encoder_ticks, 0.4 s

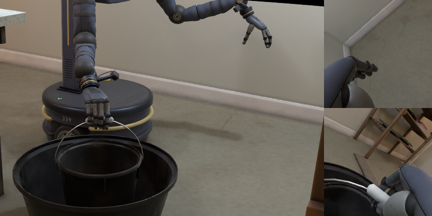R joints 10 12 55 73 26 -33 -31, 456 -664 401, 31 -24 -92, 70 -59 39, 0, tips 15 45 122, 21 53 124, 4 43 119, -11 44 118, -28 52 108. L joints 31 17 14 76 19 -75 -18, 635 407 513, 0 0 -100, -100 0 0, 96, tips 15 12 123, 21 -106 124, 4 -106 125, -13 -107 122, -28 -104 102. Torso joints 380. Camera 1278 -1957 1007, -41 85 -33, 89 45 5
2167,2187,2676,2874,2341,1675,1694,0,15,45,122,21,53,124,4,43,119,-11,44,118,-28,52,108,2400,2244,2205,2909,2262,1200,1846,96,15,12,123,21,-106,124,4,-106,125,-13,-107,122,-28,-104,102,380

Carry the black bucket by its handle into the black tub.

2159,2200,2657,2815,2379,1730,1670,0,15,70,109,20,31,112,5,39,117,-11,43,118,-26,50,107,2400,2244,2205,2909,2263,1200,1846,96,15,12,123,21,-106,124,4,-106,125,-13,-107,122,-28,-104,102,380
